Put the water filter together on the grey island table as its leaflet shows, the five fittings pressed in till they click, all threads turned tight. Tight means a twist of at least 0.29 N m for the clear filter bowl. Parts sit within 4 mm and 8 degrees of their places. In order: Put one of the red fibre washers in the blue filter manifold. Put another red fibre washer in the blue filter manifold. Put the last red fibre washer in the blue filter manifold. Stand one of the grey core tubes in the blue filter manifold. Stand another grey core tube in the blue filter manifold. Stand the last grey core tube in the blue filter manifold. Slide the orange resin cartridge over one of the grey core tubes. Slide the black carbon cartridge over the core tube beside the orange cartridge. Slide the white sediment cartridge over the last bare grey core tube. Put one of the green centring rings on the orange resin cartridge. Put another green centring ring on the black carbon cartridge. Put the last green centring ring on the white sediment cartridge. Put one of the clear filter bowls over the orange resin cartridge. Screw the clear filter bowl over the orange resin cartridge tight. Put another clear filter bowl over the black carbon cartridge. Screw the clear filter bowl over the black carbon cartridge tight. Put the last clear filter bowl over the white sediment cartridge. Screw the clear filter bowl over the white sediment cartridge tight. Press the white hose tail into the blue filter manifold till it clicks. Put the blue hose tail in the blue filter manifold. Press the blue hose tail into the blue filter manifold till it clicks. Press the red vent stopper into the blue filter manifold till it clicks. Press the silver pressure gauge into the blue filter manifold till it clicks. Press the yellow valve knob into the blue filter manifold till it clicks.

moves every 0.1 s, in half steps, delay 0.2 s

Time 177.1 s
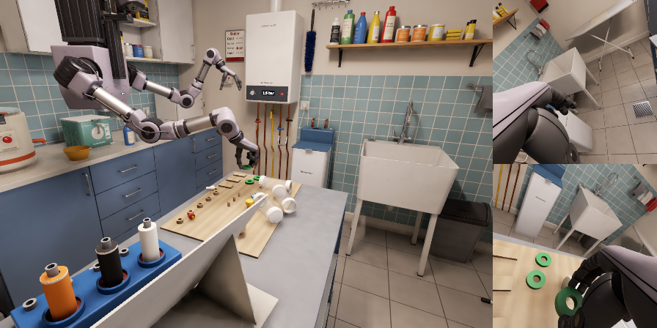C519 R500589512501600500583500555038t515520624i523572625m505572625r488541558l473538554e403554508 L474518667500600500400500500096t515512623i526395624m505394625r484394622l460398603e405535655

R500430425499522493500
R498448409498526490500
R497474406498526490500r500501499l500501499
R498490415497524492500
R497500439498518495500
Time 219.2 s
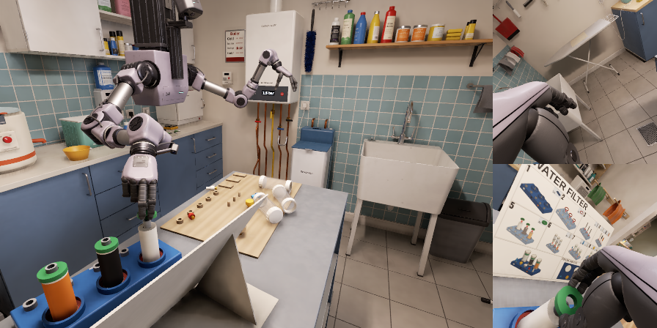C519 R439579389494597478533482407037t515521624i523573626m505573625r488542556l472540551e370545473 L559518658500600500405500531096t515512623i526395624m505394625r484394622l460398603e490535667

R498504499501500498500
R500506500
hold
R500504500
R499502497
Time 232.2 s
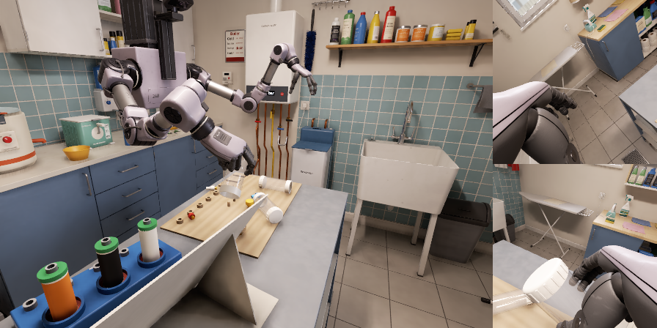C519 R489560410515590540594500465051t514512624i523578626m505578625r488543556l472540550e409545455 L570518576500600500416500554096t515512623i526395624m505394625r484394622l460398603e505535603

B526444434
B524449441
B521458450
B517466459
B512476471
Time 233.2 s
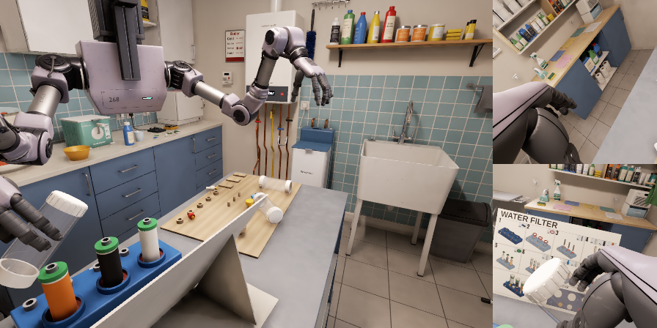C519 R418560339528590533576500436051t514512624i523578626m505578625r488543556l472540550e358544409 L550518468500600500439500579096t515512623i526395624m505394625r484394622l460398603e498535516

hold
hold
R500496500
R498492499503500499500t505533493m500483495
R495484502507504494500
R490480502511506490500
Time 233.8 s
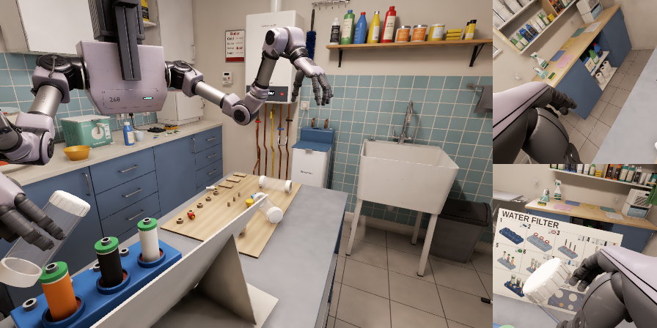C519 R419560340527590533577500436051t514512624i523578626m505578625r488543556l472540550e359544409 L550518469500600500439500579096t515512623i526395624m505394625r484394622l460398603e498535516

R487482505517508483500
R483486503520510481500
R482494505524512478500
R481500507524512476500t502533492
R480502506525512474500
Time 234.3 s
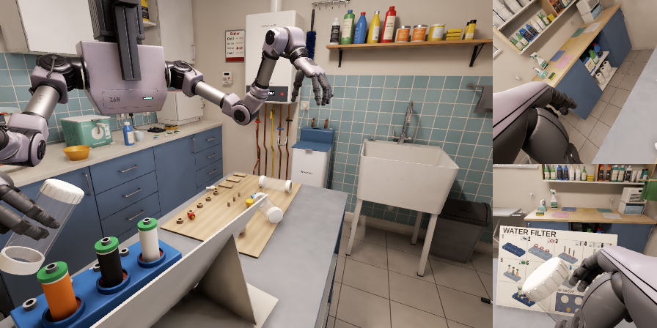C519 R416555341539582541573500431051t516512625i523578626m505577625r488543556l472540550e352545408 L550518469500600500439500579096t515512623i526395624m505394625r484394622l460398603e498535516

R480502506524512476500
R481502507523512475500
R481504507521512474500
R481508507521512474500
R483510508521512474500
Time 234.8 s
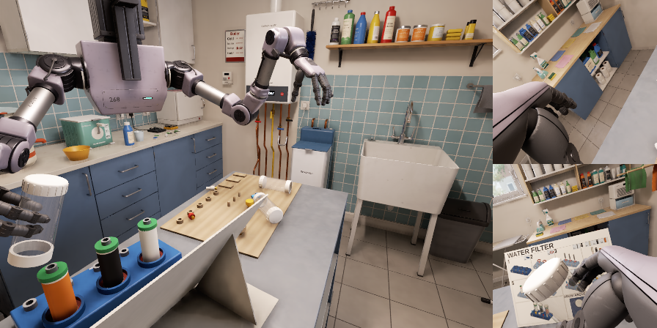C519 R412555343560561551565500424051t515512624i523578626m505577625r488543556l472540550e339550410 L550518469500600500439500579096t515512623i526395624m505394625r484394622l460398603e498535516

R484518506518512475500
R487524505514510480500
R492530503508506488500
R497532503505502494500
R499526502
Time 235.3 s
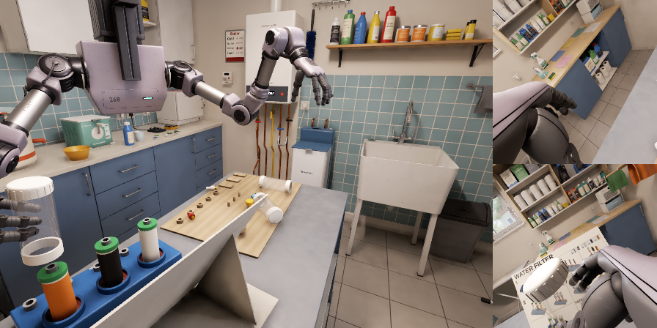C519 R409558345576538552557500418051t515512624i523577626m505577625r488543556l472540550e327555415 L550518469500600500439500579096t515512623i526395624m505394625r484394622l460398603e498535516

R500518500
hold
hold
hold
hold
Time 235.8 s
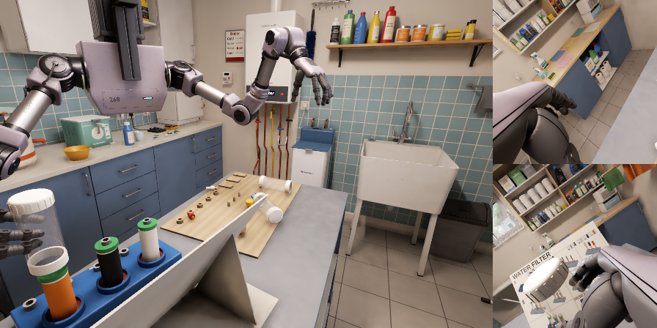C519 R408563345578534553556500417051t515512624i523577626m505577625r488543556l472540550e326556416 L550518469500600500439500579096t515512623i526395624m505394625r484394622l460398603e498535516

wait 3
R502498501
hold
R500500500
hold
hold
R500502500
R500504500
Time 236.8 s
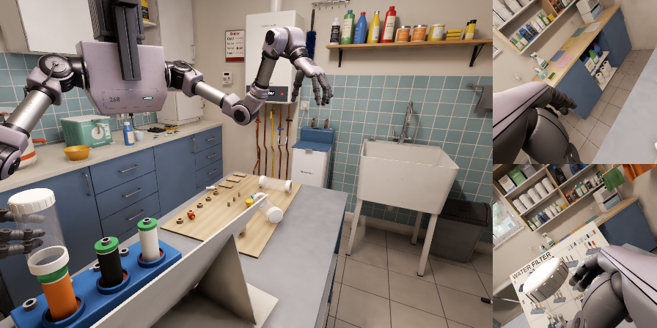C519 R409563345578535552556500417051t515512624i523577626m505577625r488543556l472540550e327556416 L550518469500600500439500579096t515512623i526395624m505394625r484394622l460398603e498535516

R500506500
R500508500
R500510500
R500510500
R500508500
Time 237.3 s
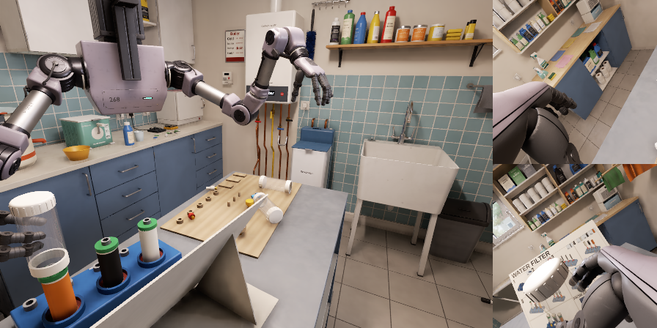C519 R409565346578535553556500417051t515512624i523577626m505577625r488543556l472540550e327557416 L550518469500600500439500579096t515512623i526395624m505394625r484394622l460398603e498535516

R500508500
R500508500t502533493
R500510500
R501510498
R501508498
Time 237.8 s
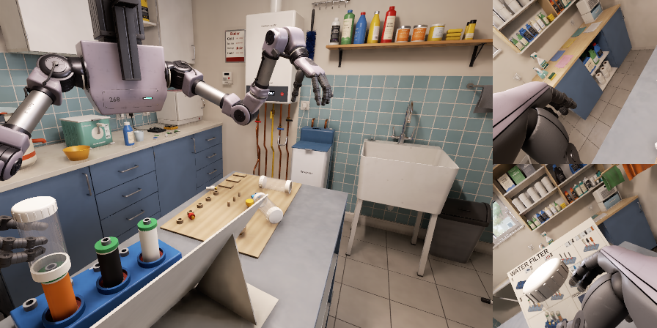C519 R409567346578535553556500417051t514512624i523577626m505577625r488543556l472540550e327557417 L550518469500600500439500579096t515512623i526395624m505394625r484394622l460398603e498535516

R500504500
hold
hold
hold
R498506499
R498516499
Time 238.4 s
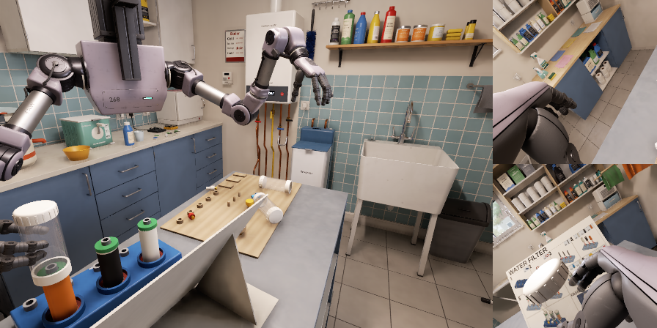C519 R409569346578535552556500417051t513512624i523577626m505577625r488543556l472540550e328557417 L550518469500600500439500579096t515512623i526395624m505394625r484394622l460398603e498535516

R500530500
R501542498t505533493
R501552498
R501552498
R500552500
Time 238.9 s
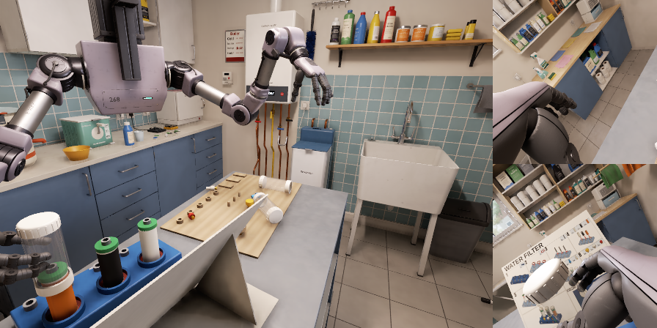C519 R409576345578534553556500417051t514512624i523577626m505577625r488543556l472540550e329558417 L550518469500600500439500579096t515512623i526395624m505394625r484394622l460398603e498535516

R500548500501500498500
R500536500
R499522497
hold
R500502500
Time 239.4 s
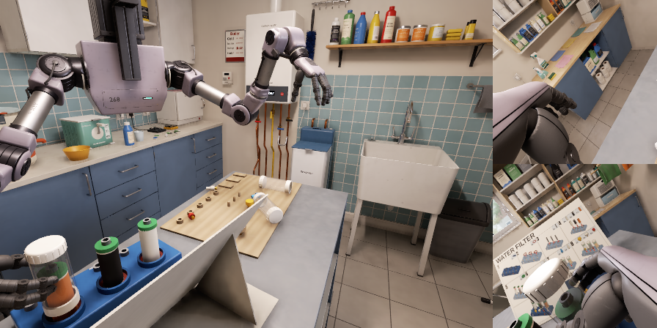C519 R409588345578533553556500417051t515512624i523577626m505577625r488543556l472540550e333558416 L550518469500600500439500579096t515512623i526395624m505394625r484394622l460398603e498535516

hold
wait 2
R500502500
R500504500
R500506500
R500508500497500501500
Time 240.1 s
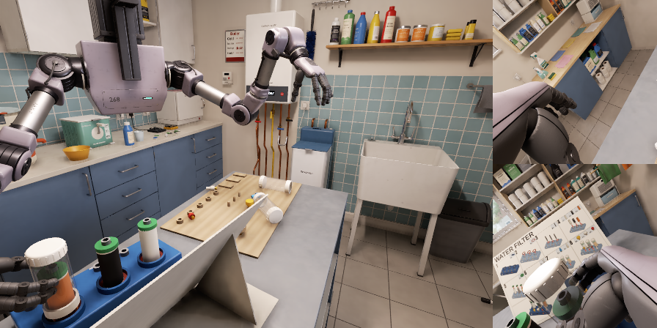C519 R409589345578534553556500417051t515512624i523577626m505577625r488543556l472540550e334558416 L550518469500600500439500579096t515512623i526395624m505394625r484394622l460398603e498535516

R500508500
R500508500
R500506500
R500506500
R500498500
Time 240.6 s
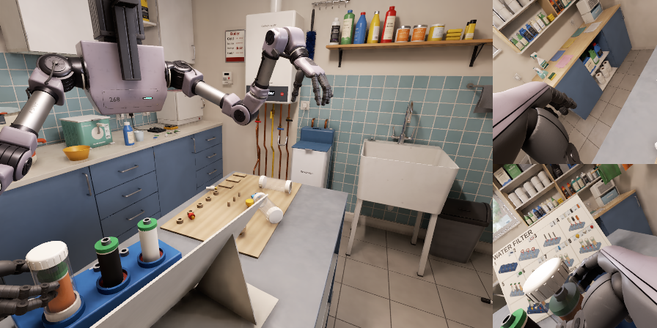C519 R408591345578535552556499417051t515511624i523577626m505577625r488543556l472540550e335557416 L550518469500600500439500579096t515512623i526395624m505394625r484394622l460398603e498535516

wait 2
R500500500
hold
Rt502534493
R502500501t501517498i500491499m500491498
Rt501500500i500499500m500499500
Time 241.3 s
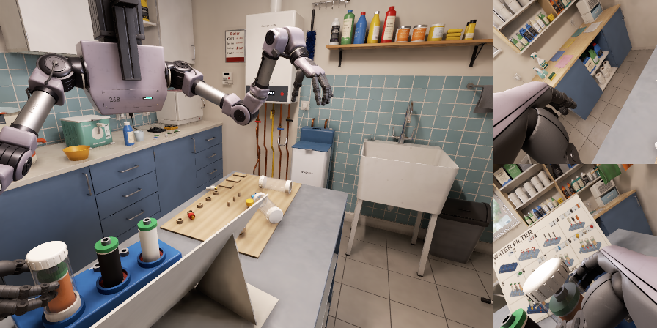C519 R409591345578535552556499417052t515511624i523577626m505577625r488543556l472540550e335558416 L550518469500600500439500579096t515512623i526395624m505394625r484394622l460398603e498535516

Rt501500500i500501500m500501500
Rt501500500i500501500
Rt500501500i500501500m500501500
Rt500499500i500501500m500501500
Rt500496500i500505500m500505500
Rt500495500i501508500m500508500r500498505l500499504
Rt500497500i501506500m500506500r500497506l501497505
Rt500501500r500498508l501498506
Rr500499506l500499505
Rr500500504l500500504
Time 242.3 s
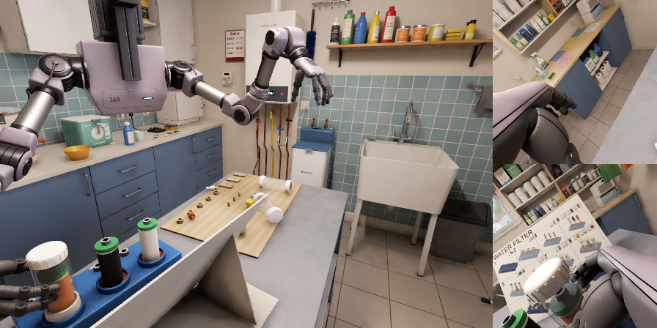C519 R409591345578535552556499417066t515505624i524586626m505586625r489541560l473539554e335558416 L550518469500600500439500579096t515512623i526395624m505394625r484394622l460398603e498535516

R498492499
R498482499
R500460500
R500434500
R501410498
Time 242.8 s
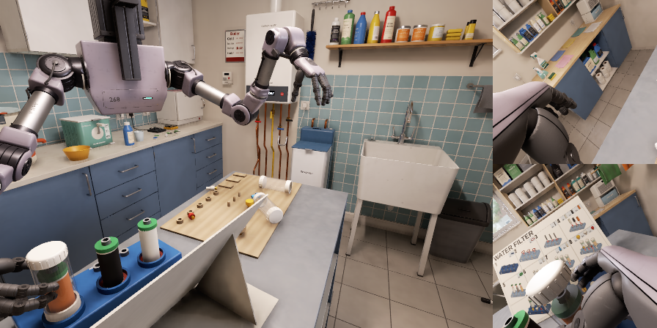C519 R409589345578535552556499417065t515507624i524586626m505586625r489540566l473537559e334558416 L550518469500600500439500579096t515512623i526395624m505394625r484394622l460398603e498535516

R501400498499500502500
R502410501497496505500t500501500i500499500
R500426500493490510500
R503450499488486516500
R504474500484482521500
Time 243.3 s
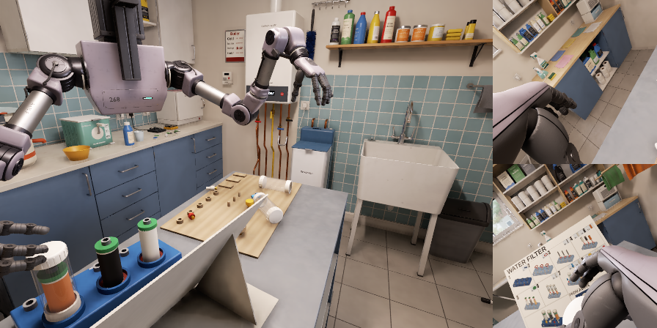C519 R409568345577537552556500417065t515507624i524586626m505586625r489540566l473537559e328557416 L550518469500600500439500579096t515512623i526395624m505394625r484394622l460398603e498535516

R506490501481480522500
R506494501478478523500
R505496503478478523500
R505496503476478522500
R505498503475480521500
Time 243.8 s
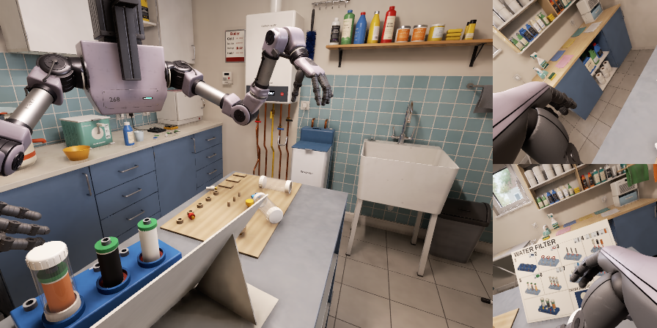C519 R409561345559558556569500427064t515507624i524586626m505586625r489540566l473537559e335551411 L550518469500600500439500579096t515512623i526395624m505394625r484394622l460398603e498535516

R505496503475480521500
R505494503473478520500
R505496503473478520500
R505498503474480519500
R506498505473478516500
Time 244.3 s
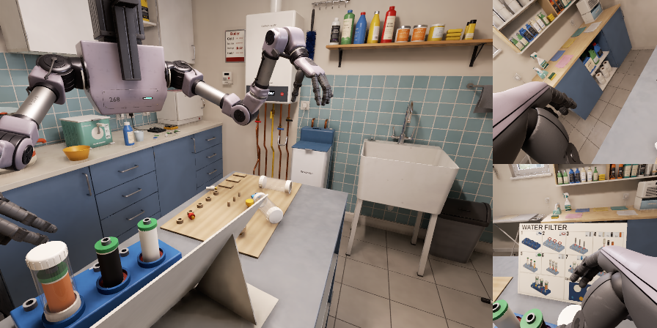C519 R409561346536579550581499442064t515507624i524586626m505586625r489540566l473537559e345547408 L550518469500600500439500579096t515512623i526395624m505394625r484394622l460398603e498535516

R505496504471480515500
R506498505471480515500
R504498506472480513500
R504500506471478511500
R504504506468478512500
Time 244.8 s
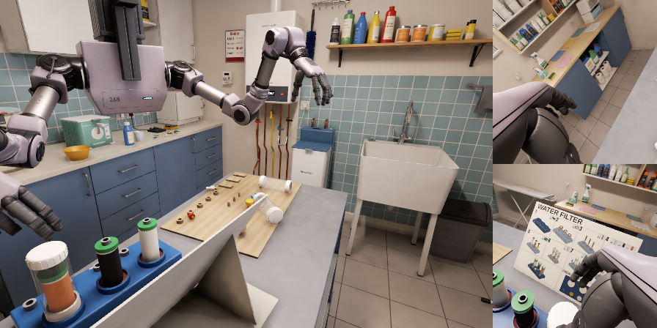C519 R410561346515593532591500458064t515507624i524586626m505586625r489540566l473537559e353546409 L550518469500600500439500579096t515512623i526395624m505394625r484394622l460398603e498535516

R506510507471480511500
R502516505474482508500
R502522505478486505500
R501524503485490504500
R501518503492494503500
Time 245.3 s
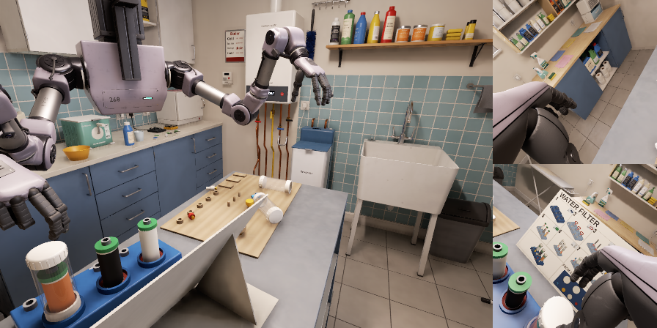C519 R410563347502600508597500476064t515507624i524586626m505586625r489540566l473537559e357550413 L550518469500600500439500579096t515512623i526395624m505394625r484394622l460398603e498535516

R500508500
hold
hold
hold
R500502500500496500500
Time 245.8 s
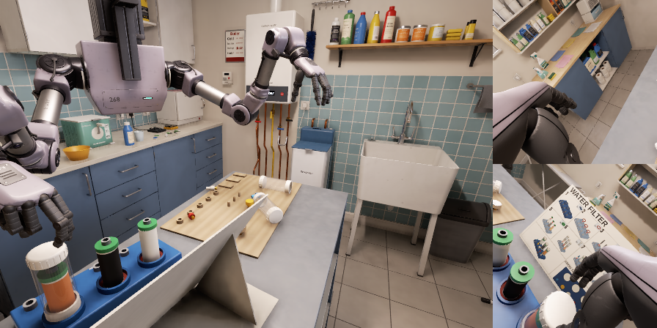C519 R410567347500600500598500481064t515507624i524586626m505586625r489540566l473537559e357553415 L550518469500600500439500579096t515512623i526395624m505394625r484394622l460398603e498535516

R500502500500490500500
R500504500500480500500
R499506502500470500500
R499508502500466500500
R499508502498464499500
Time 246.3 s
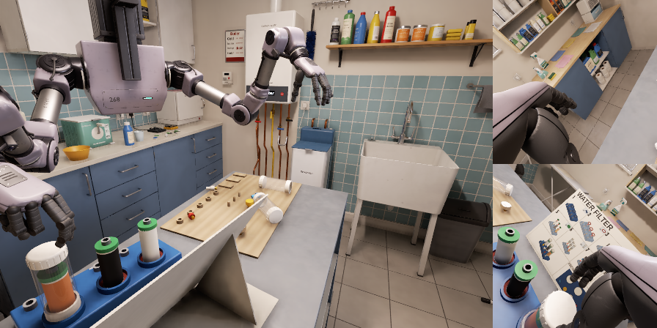C519 R410567347500600500600500491064t515507624i524586626m505586625r489540566l473537559e358552414 L550518469500600500439500579096t515512623i526395624m505394625r484394622l460398603e498535516

R499508502500464500500
R497508501500464500500
R500506500500462500500
R499508502500464500500
R499510502500468500500
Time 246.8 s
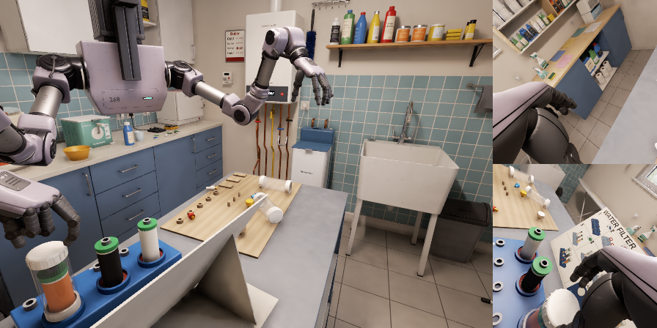C519 R410570347500600500597500524064t515507624i524586626m505586625r489540566l473537559e360545410 L550518469500600500439500579096t515512623i526395624m505394625r484394622l460398603e498535516

R499516502500472500500
R500522500500480500500
R500526500500490500500t500502500m500498500
R500524500500496500500t500505500i500496500m500495500
R500516500t500505500m500495500
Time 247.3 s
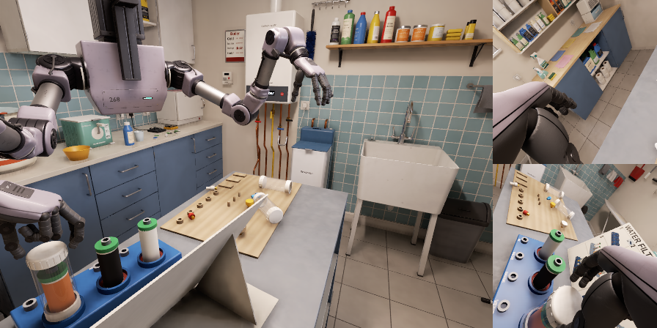C519 R410574348500600500588500547064t515507624i524586626m505586625r489540566l473537559e364538407 L550518469500600500439500579096t515512623i526395624m505394625r484394622l460398603e498535516

R500508500t500505500i500496500m500495500
Rt500499500i500496500m500495500
Rt500499500i500495500m500495500
Ri500495500m500495500
Ri500495500m500499500
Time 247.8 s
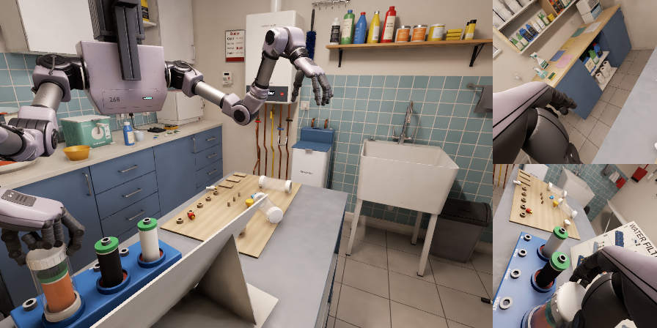C519 R410577348500600500588500548055t515509624i523579626m505578625r489540566l473537559e364538408 L550518469500600500439500579096t515512623i526395624m505394625r484394622l460398603e498535516

Ri499494500
Rt500502500i500499499m500499499
Rt500512500i500495499m500494499r500500499l500500499
Rt501522498i499490498m500490498r500500497l500500498
Rt502528495i499486497m500487496l500500497
Rm500487496r500500497
Rt502527495i499485497m500486496r500500497l500500498
Rl500500498
Rr500500497l500500498
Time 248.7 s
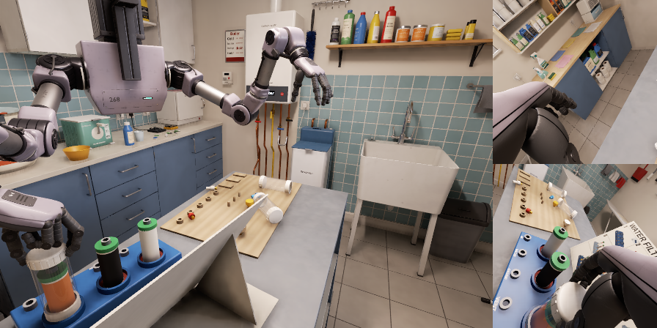C519 R410577348500600500588500548049t515512624i523575625m505576625r489540562l473537556e364538408 L550518469500600500439500579096t515512623i526395624m505394625r484394622l460398603e498535516

hold
Rr500501497l500501498
hold
hold
R499500497r500501499l500501498
hold
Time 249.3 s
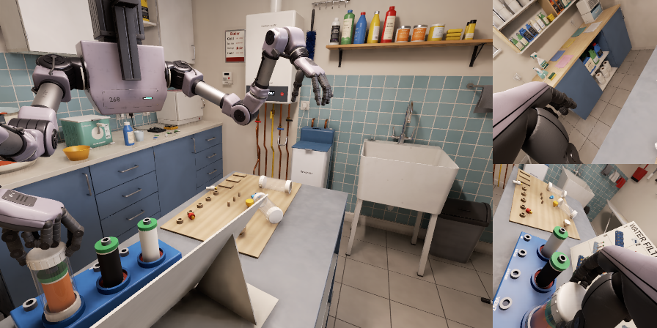C519 R410577348500600500588500548049t515511624i523575625m505576625r488541557l473538553e364538408 L550518469500600500439500579096t515512623i526395624m505394625r484394622l460398603e498535516

hold
R499500497500528500500r500501499l500501499
R500500496500558500500
R500500496500580500500t501525496i499486498
R500500496500594500500
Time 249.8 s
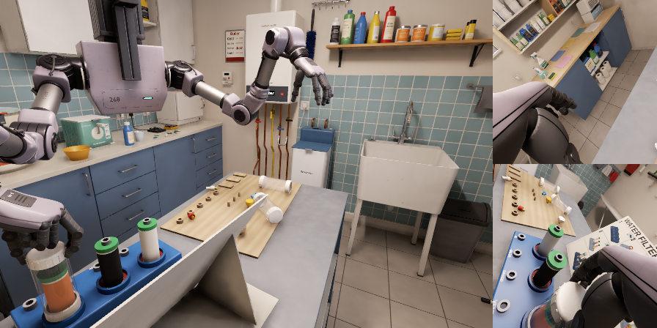C519 R410577348500600500593500537049t515512624i523575625m505576625r488542556l472540551e363541409 L550518469500600500439500579096t515512623i526395624m505394625r484394622l460398603e498535516

R500500496500600500500
R498500495498602499500
R497500497498600499500
R497502497499602502500t500524496m500487497
R497502497499598502500i499486497
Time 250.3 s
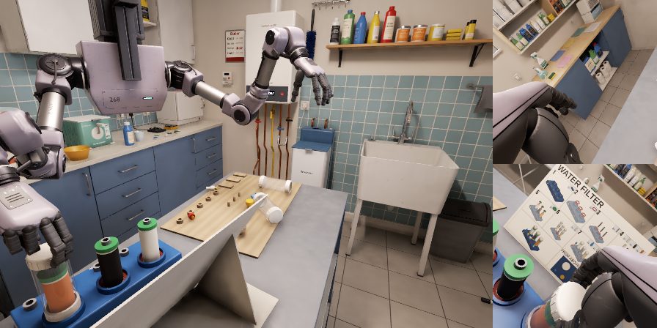C519 R410577347501600500589500454049t516512624i523575626m505576625r488543556l472540551e356560421 L550518469500600500439500579096t515512623i526395624m505394625r484394622l460398603e498535516

R497502497499600502500
R495502497499598502500
R495502497501600503500
R494502499501600503500
R496502500499600502500
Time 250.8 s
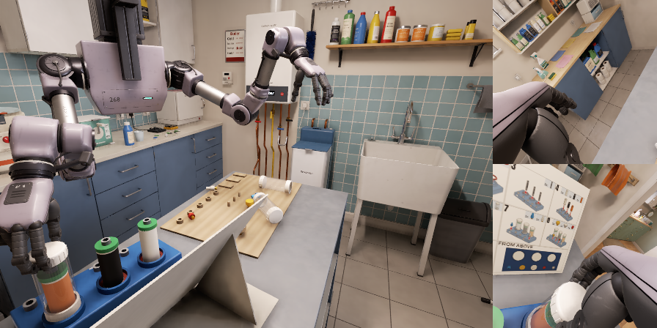C519 R410577346501600500519500402049t515511624i523575626m505576625r488543556l472540551e370565434 L550518469500600500439500579096t515512623i526395624m505394625r484394622l460398603e498535516

R496502500499600502500
R496502500502600501500
R495502502502598501500
R497502503502598501500
R497502503502588501500
